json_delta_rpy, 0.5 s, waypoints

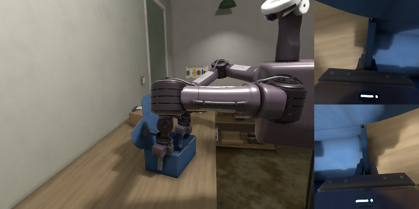R 499 -113 45, 15 -1 -99, -3 -100 0, 15. L 505 118 38, 15 0 -99, -2 -100 0, 10. Base. Camera 117 844 519, 46 -86 -23, -89 -46 -5

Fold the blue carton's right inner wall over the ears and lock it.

{"right": {"position": {"x": 0.7, "y": -1.8, "z": 1.4}, "rotation": {"roll": 0.2, "pitch": -0.1, "yaw": 0.1}, "grip": 0.00}, "left": {"position": {"x": 0.5, "y": -0.3, "z": -3.7}, "rotation": {"roll": -0.1, "pitch": 0.0, "yaw": -0.2}, "grip": 0.07}, "base": {"forward": 0.2, "left": -0.1, "turn_left": 0.0}}
